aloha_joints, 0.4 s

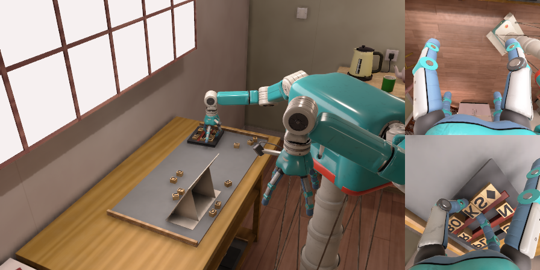R joints -16 56 23 77 58 -89 14, 214 -699 41, -2 2 -100, 73 -68 -3, 22, tips 0 -19 123, 99 0 106, 0 17 123, -98 0 106. L joints 93 68 -59 88 -74 112 -45, 464 318 461, 0 0 -100, 0 -100 0, 126, tips 0 73 123, 73 0 123, 0 -73 123, -73 0 123. Torso joints 530. Base. Camera 941 908 1043, -33 -80 -49, -92 39 -2
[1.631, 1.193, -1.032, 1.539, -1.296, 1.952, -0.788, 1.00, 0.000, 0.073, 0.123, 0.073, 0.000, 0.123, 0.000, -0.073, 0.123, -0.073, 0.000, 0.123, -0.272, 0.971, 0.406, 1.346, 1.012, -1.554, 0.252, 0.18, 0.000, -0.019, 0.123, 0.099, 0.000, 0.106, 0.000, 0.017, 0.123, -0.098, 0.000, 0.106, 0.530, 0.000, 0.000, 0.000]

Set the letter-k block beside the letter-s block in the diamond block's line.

[1.631, 1.193, -1.032, 1.539, -1.296, 1.952, -0.788, 1.00, 0.000, 0.073, 0.123, 0.073, 0.000, 0.123, 0.000, -0.073, 0.123, -0.073, 0.000, 0.123, -0.271, 0.971, 0.404, 1.347, 1.012, -1.554, 0.254, 0.37, 0.000, -0.035, 0.122, 0.098, 0.000, 0.107, 0.000, 0.026, 0.122, -0.098, 0.000, 0.107, 0.530, 0.000, 0.000, 0.000]
